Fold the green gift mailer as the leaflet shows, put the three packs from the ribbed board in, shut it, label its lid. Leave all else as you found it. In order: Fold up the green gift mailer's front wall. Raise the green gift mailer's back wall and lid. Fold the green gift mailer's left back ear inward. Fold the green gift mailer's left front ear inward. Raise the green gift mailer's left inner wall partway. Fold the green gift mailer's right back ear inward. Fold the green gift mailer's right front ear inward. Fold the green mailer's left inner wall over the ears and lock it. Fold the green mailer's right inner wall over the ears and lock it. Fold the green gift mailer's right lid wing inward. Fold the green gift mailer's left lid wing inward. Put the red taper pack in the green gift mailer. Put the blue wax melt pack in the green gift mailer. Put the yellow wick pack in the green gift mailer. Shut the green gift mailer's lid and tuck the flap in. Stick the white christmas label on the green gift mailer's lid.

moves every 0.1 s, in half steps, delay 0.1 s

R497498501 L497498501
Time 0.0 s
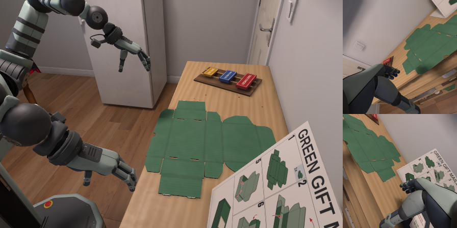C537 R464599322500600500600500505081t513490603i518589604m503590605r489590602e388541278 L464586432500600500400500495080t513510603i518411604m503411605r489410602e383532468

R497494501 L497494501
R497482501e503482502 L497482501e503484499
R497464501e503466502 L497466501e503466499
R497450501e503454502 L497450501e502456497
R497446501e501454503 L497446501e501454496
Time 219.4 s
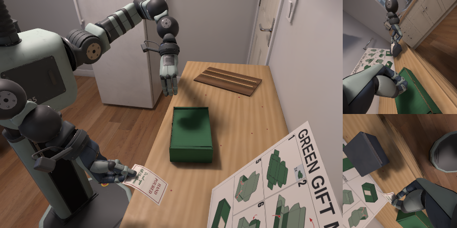C537 R478594323598517490483598504000t512533604i514542605m505538555r492535549e387537293 L495593400505600493503507600000t512464604i519458605m504459605r490457602e471545491

hold
hold
hold
hold
B499504505
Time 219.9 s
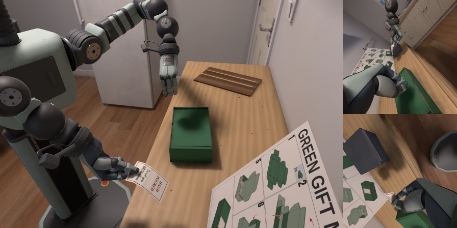C537 R478594323598517490483599505000t512533604i514542605m505538555r492535549e387537293 L495592400505600493503506600000t512464604i519458605m504459605r490457602e471545491

B495514519
B489527537
B485537552
B483542558
B484539554
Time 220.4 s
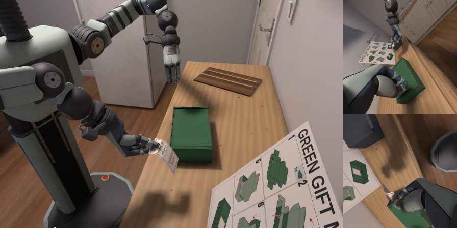C537 R492594353598517504483599502000t512533604i514542605m505538555r492535549e406537311 L499592432506600494489507599000t512464604i519458605m504459605r490457602e462546519

B488530541
B494515521
hold
hold
hold
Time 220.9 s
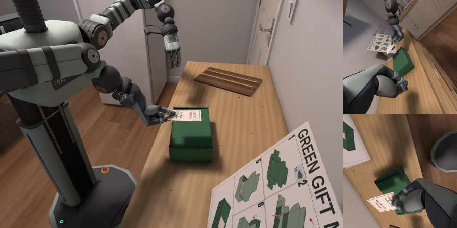C537 R498594369598517511483599501000t512533604i514542605m505538555r492535549e415538321 L498592448507600495481506598000t512464604i519458605m504459605r490457602e456544533

hold
hold
hold
hold
hold
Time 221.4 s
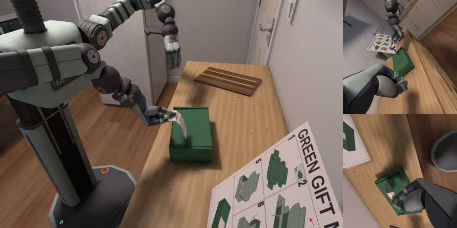C537 R498594371598517511483599501000t512533604i514542605m505538555r492535549e416537322 L499593450506600494481507598000t512464604i519458605m504459605r490457602e455545533

hold
Lt501498499
R500500507 L501500491501502498500
R508510524 L516504458502506494500e531466465
R517520540 L529508421501512491500e553454442
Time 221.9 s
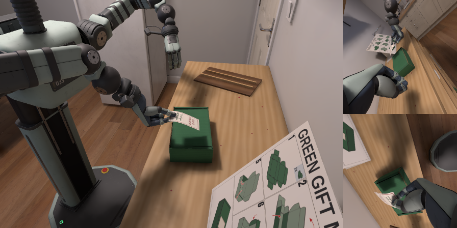C537 R499595373598517511483599501000t512533604i514542605m505538555r492535549e418538323 L500593446508600495483506598000t512464603i519458605m504459605r490457602e458542530

R522524546 L536512404501514491500e561450423
R518520541 L536512404499514490500e557452415
R505510525 L533510404501514488500e550452408
R497500508t502505499i501492498 L531508407501514488500
L530508405501514488500
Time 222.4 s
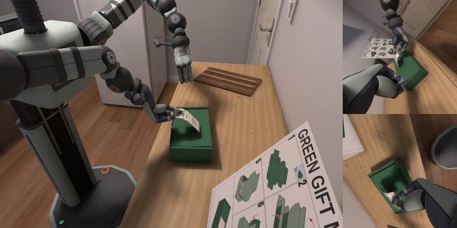C537 R503599381598517511483599501000t512533604i514542605m505538555r492535549e425539330 L510596421516599495497505600000t512464603i519458605m504459605r490457602e472530508

L533510404499514487500
L536512406501514488500
L531510422499512490500
L515504452
Lt500498499
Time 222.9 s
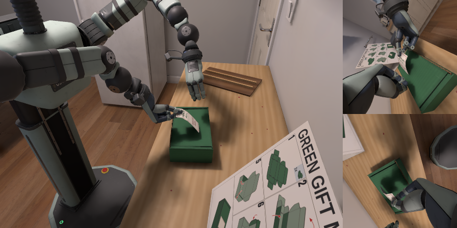C537 R503599381598517511483598501000t513531605i514540604m505538555r492535549e425539330 L519599400523597493508505600000t512464603i519458605m504459605r490457602e480528487

hold
hold
L499498502
Ri501495498
L500500500
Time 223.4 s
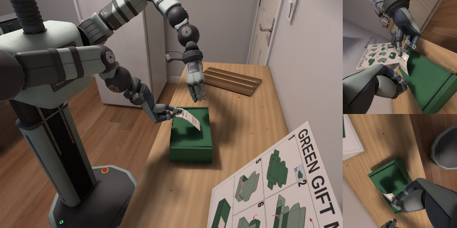C537 R503599381598517511483599501000t513531605i514540604m505538555r492535549e425539330 L519599400524597493508505600000t512464603i519458605m504459605r490457602e480529487

R497500498 L500498500
hold
hold
R512504493508502510500 L501504488500500493500
R524510489514502519500 L502510475498500484500
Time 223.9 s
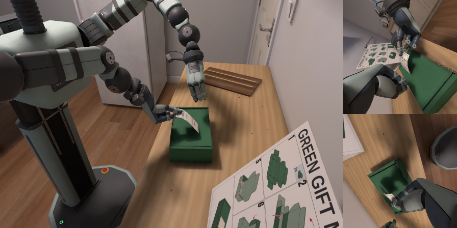C537 R503600380598519511480598503000t513531605i515540604m505538555r492535549e425539330 L519599399526596493508505600000t512464603i519458605m504459605r490457602e480529486

R522518488512502518500 L504514469499500480500
R509524494506502513500 L503512471499500480500
R497526498502502508500 L502510472499500480500
R490526501 L502510472499500483500
R487526501 L499514466501500488500
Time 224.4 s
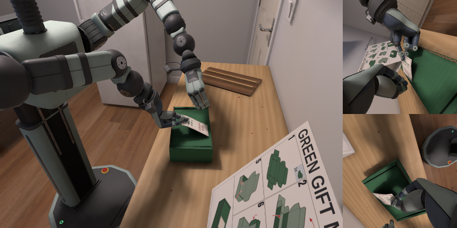C537 R506606379595529511470595509000t513531605i515540604m505538555r492535549e427543330 L521602391542591492509505600000t512464603i519458605m504459605r490457602e481529479

R490522501 L498518460
R494512498 L497518457
L497518462
L496518471
Rt502508498i500496499 L494520479
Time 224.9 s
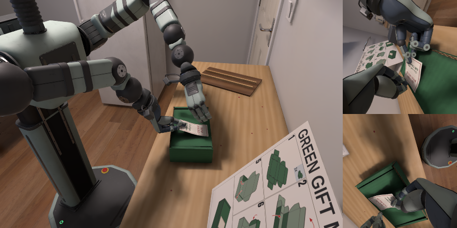C537 R505609378595529511470595509000t513531605i515540604m505538555r492535549e427544329 L521608382543590492509504600000t512464603i519458605m504459605r490457602e483531469

L496520485e510524485
L497520491e511524491
L499512497e506514494
Le502504494
hold
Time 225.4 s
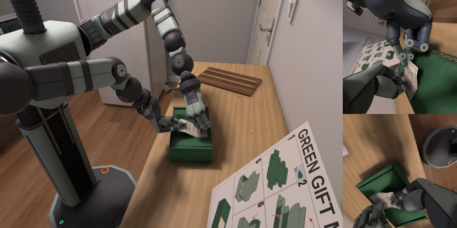C537 R505609379595529511470595509000t513533605i514542605m505538555r492535549e427544329 L521612379543590492509504600000t512464603i519458605m504459605r490457602e484535467

hold
hold
hold
R498500503
hold
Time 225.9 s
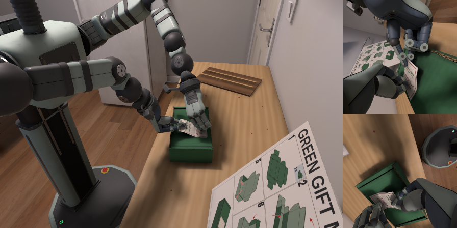C537 R505609379595529511470595509000t513533605i514542605m505538555r492535549e427544329 L521612379543590492509504600000t512464603i519458605m504459605r490457602e484535467

R498498503 L496498502
hold
hold
hold
L497502501
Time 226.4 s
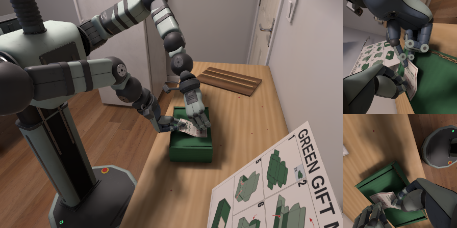C537 R505609379595529511470595509000t513533605i514542605m505538555r492535549e427544329 L521612379543590492509504600000t512464603i519458605m504459605r490457602e484534467

L497508501
L497512501
Rt501505498i501493497 L499516502
hold
hold
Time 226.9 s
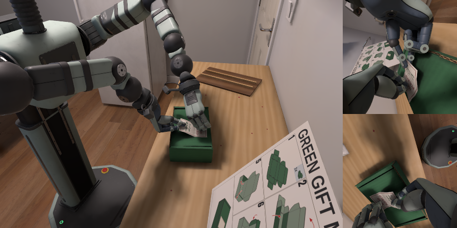C537 R505609379595529511470595509000t513533605i514542605m505538555r492535549e428544330 L521612379544589491509505599000t511465603i518460604m504459605r490457602e485535466

L499516504502500501500
hold
Li500499501
Lt501498499
Li500498501
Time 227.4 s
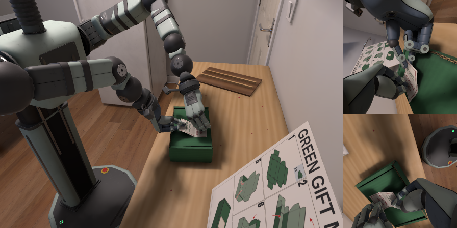C537 R505609379595529511470595509000t513533605i514542605m505538555r492535549e428544330 L521612379544590491509506599000t511466603i518461604m504459605r490457602e485535466

Li501498501
Lt500497499
Rt500503499i500496499 Li501497501
Rt500501500i500501500
Rt500499500 Lt500498499
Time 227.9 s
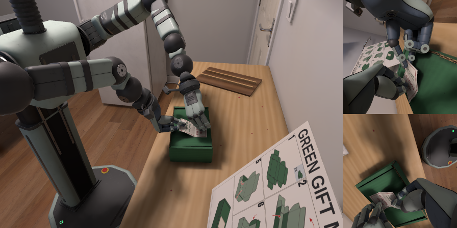C537 R505609379595529511470595509000t513532605i514542605m505538555r492535549e428544330 L521612379544590491509506599000t511466603i518462604m504460605r490457602e485535466

R497498501i500501500
Rt500499500i500502500
Rt500499500
Rt500495499i498510500
Rt500491499i498517499m500499504r500499503 Li501496501
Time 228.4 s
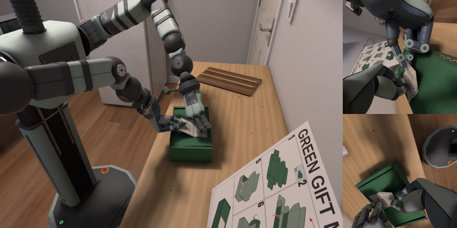C537 R505609379595529511470595509000t513529605i514543605m505538555r492535549e427544330 L521612379544590491509506599000t511467603i518462604m504460605r490457602e485535466

Ri498521498m500499505r500499505
Rt500496500i499517496m500499505
Ri498514498m500500504r500500504
Ri498513499m500500502
Rm500500502 Lt500498499
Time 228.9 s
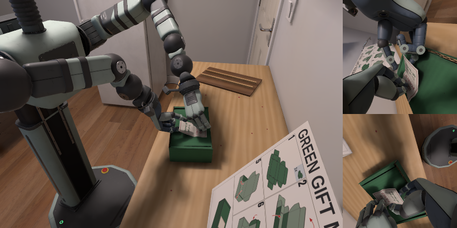C537 R506607379595529511470595509011t513523604i513556603m505537561r492534555e427543330 L520612379544590491509506599000t510467603i518462604m504460605r490457602e485535466

Ri498511500
Ri498511501
hold
Ri498511502
hold
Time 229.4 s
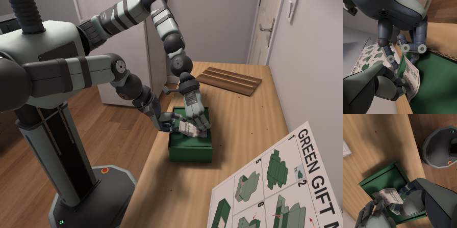C537 R505607379595529511470595508012t513523604i513558604m505536562r492534555e427543330 L520612379544589491509506599000t510467603i518462604m504460605r490457602e485536466

Ri498509501
Ri498507501
hold
Ri499506500 Li502495501
Ri499505500
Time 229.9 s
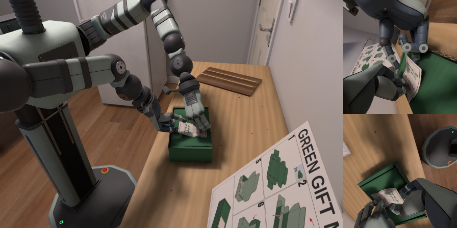C537 R505608379595529511470595508012t513523604i512559606m505536562r492534555e427543330 L520612379544590491509506599000t510467603i518462604m504460605r490457602e485536466

Ri499505500
hold
Ri499505500
hold
R494510501
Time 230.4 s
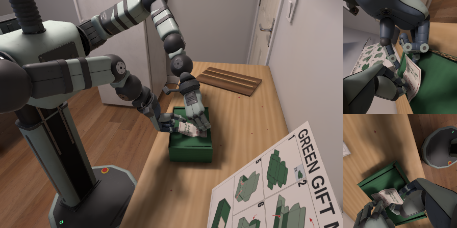C537 R505608379595529511470595509011t513523604i512556605m505536562r492534555e427543330 L521612378544589491509506599000t510467603i519462604m504460605r490457602e485535466

R492508502i499505500
R489508502
R486506503
R482504502
R480500501
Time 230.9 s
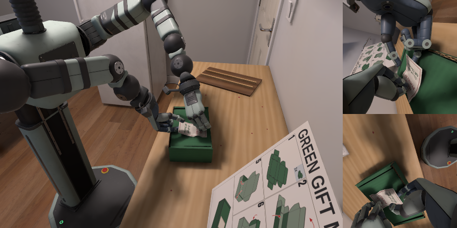C537 R503608379595529511470595509011t513523604i512556605m505536562r492534555e427543329 L521612379544590491509506599000t510467603i519462604m504460605r490457602e485535466

R476498501
R473496501
R478496500i500503501
R490496501i500500501
Ri501496500
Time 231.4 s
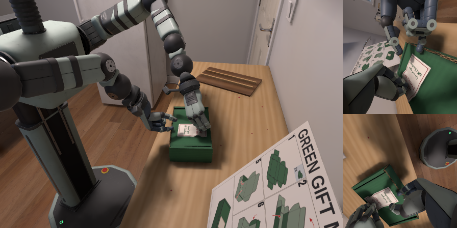C537 R498607379595529511470595509013t513523604i512561606m505536562r492534555e424542327 L521612379544589491509506599000t510467603i519462604m504460605r490457602e485535466

Ri501495499
hold
hold
R482490498500498500500t500497500i500502500 L498502506503500502500
R467478492500496500500 L500490507504500505500t500502500i502491503m500496500r500497500
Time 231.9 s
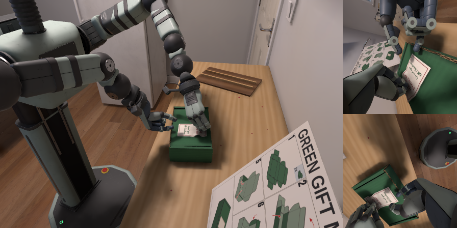C537 R497607379595529511470595509011t513523604i513556605m505536562r492534555e423541327 L521612379543590491509505599000t510467603i519461604m504460605r490457602e485535466

R460470478500490500500t500494500i500506500 L502486504503500514500t500510501i502485503m500492500r500493500
R461470462500482500500t500492500i500508500 L503482499503500524500t499515501i501482502m500482502r500489500
R465470448500474500500t500489500i500510500 L504488498506500531500t500513501i500487500m500487500r500491499
R469470438500470500500t500488500i500511500 L506490499507502533500t501507500i499488499m500491499r500492500
R470470434501470498500t500488500i500511500 L507492500507502533500t501502500i498495498m500497499r500494500
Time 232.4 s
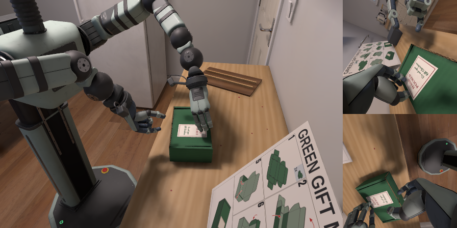C537 R487599369591529528469595503029t513511604i513568605m505536562r492534555e406540314 L522609379522597495509503600024t510481604i520443607m504444605r490446602e485536464

R471470435501468498500e421524457 L507494500507500533500t501500500i498498499
R471470435500468500500t500496500 L507494500507500533500i499501499
R472474441500470500500 L504496501505500532500t501499501
R483482464500482500500 L503506502503500521500i500501500
L501518503
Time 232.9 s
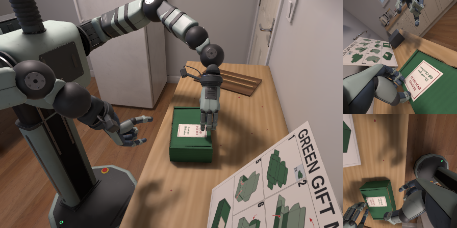C537 R480592354582528550469595497040t513503604i513575605m505536562r492534555e389544307 L523609379495600500508500600026t512480604i518441605m504443605r490442602e486541457

L499526504t501499500i499501500
R499500504 L497524505t501499500
L498516503
L498506503
L496492502
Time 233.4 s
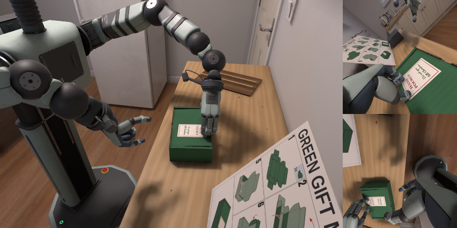C537 R480592354582529550469595496040t513503604i513575605m505536562r492534555e389544307 L523612379495600500509500600024t512480604i517442605m504443605r490442602e486544457

L493476503t501499500
L478480504
L459496507
L465516505
L486524503
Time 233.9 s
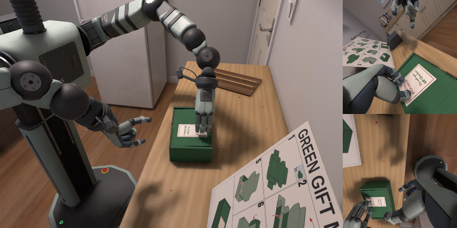C537 R480592354582529550469595496040t513503604i513575605m505536562r492534555e389544307 L517611379495600500509500600024t513479604i517442605m504442605r490442602e486540460

L498522503
L501506503
L499490504
L497476505
L478480504e498492513
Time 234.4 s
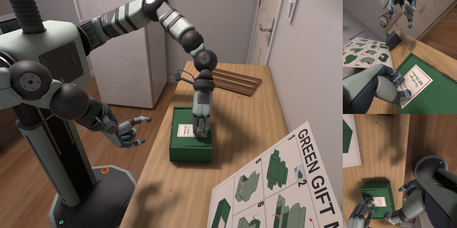C537 R480592354582529550469595496040t513503604i513575605m505536562r492534555e389544307 L517611379495600500508500600024t513479604i517442605m504443605r490442602e486540460

L458498505
L467518507
L488524504
L499520502
L499506502
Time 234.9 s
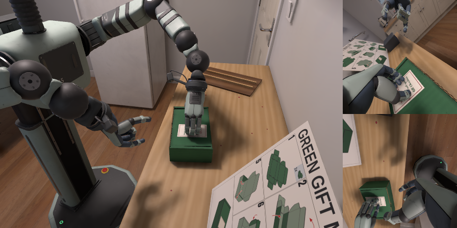C537 R480592354582529550469595496040t513503604i513575605m505536562r492534555e389544307 L511613380495600500509501600023t513479604i517442605m504444605r490442602e486540463

L499490504
L495476504m499498501
L476480503
L458498505
L468516505
